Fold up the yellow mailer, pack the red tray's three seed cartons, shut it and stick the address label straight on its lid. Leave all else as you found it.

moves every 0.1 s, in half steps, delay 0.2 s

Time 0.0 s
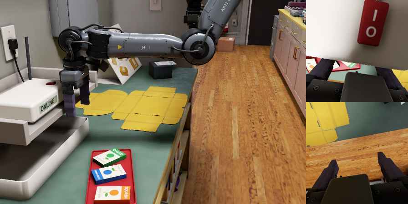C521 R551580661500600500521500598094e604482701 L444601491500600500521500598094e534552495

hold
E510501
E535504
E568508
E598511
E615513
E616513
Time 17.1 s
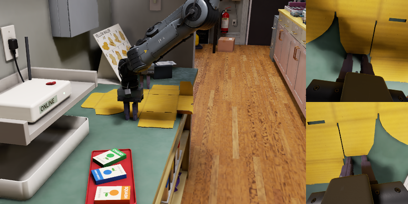C521 R493640657502600501400502504022e561528658 L479640559502600499597498477022e539531522

R506504490 L496504489
R500502492 L501504504
R499502486500500502500 L502502510501500504500
R497500486501498512500 L502500510505502513500e530510487
R499498488501496522500 L502498510509502521500e545514472
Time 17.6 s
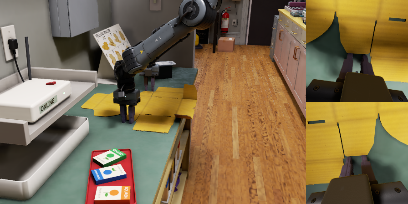C521 R498640650501600500401501511022e567531656 L477640553502600499595498469021e537530519

R501496487500498531500 L504496509512500528500e552512458
R501496487501506533500 L504496511513496530500
R503496485501518522500 L508496510509482521500
R502492483498526511500 L509492512504472509500
R499478484497524503500 L505478513502476500500
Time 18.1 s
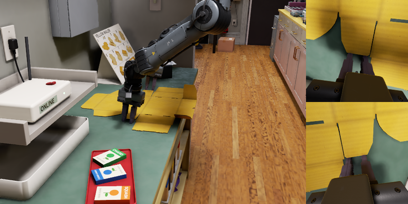C521 R498639650481598504403481513022e580533659 L477639553482598504594519472022e548533510

R495464478495518495500 L505464522503482493500
R493458469493512487500 L506458529503488487500
R493460459491508486500 L508460539502492483500
R491466449490504484500 L513464548502496481500
R492476442491500486500 L514472556502498483500
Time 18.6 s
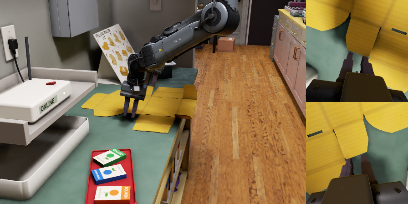C521 R498632648484598508407482532022e585534656 L478632555482598500598518491022e553534511

R488488437494500493500 L515488560
R487498439 L515500558
R487516439 L515518560
R489532441 L513530559
R489542451 L511540551
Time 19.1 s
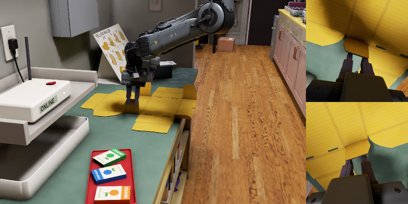C521 R495626634493600503406493534022e579534649 L481626569493600500599507493022e551534520

R492546461 L508546537
R495542478 L505542522
R498532490 L502532510
R499516496 L501518504
R504506499 L504506499
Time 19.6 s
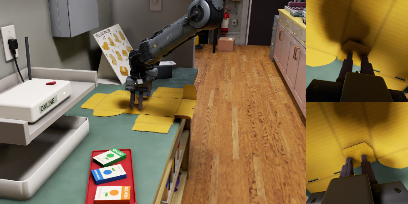C521 R493637622493600503406493534022e568532642 L484637581493600500599507493022e544532531

R507488505 L506488490
R510470518 L502470479
R510462539 L493462460500500500500
R512468555 L487468448
R514482566 L486482434
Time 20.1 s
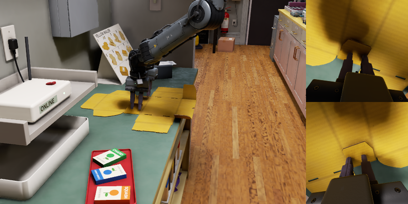C521 R493635623493600503406493534022e571533644 L484635579493600501599507493022e546533528

R528494562500500498540 L495488431e528504461
R559496526499496496540e562506513 L531474452499502504500e559508450
R589496487499492496540e583506505 L570464483500504508538
R598500460499490496540 L589470503502506510500
R576504443499490496540 L587480522502506510500
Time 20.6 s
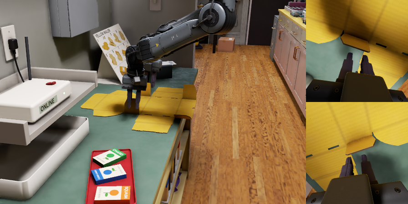C521 R500630637494600502406494533022e583535651 L483628564491600501599509492022e555535516

R536510423499492496528 L582490538500506510500
R510520406499492494500 L581498542500506510500
R493532403499490494500 L582506538502504510500
R491538422499492496500 L584514531502504510500
R495530460 L589518526502506508500
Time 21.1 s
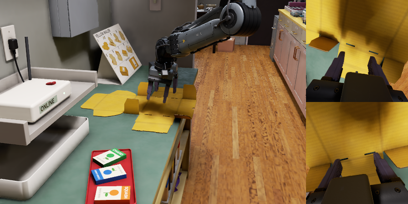C521 R517632619498600501403498525075e592535648 L507623571482598502597518487060e566533502

R500520490 L591524521502506508500
R502514502 L587530516502506510500
R500508500 L578540510502504510500
L558558502502504510500
L538564498500506508500
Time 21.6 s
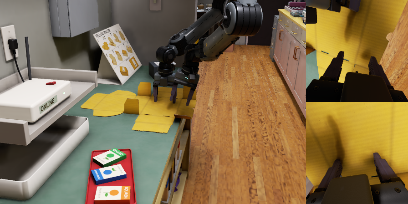C521 R516639608500600501402500521075e584535642 L532629577473596505595527483060e567532499

L518540498
hold
hold
hold
hold
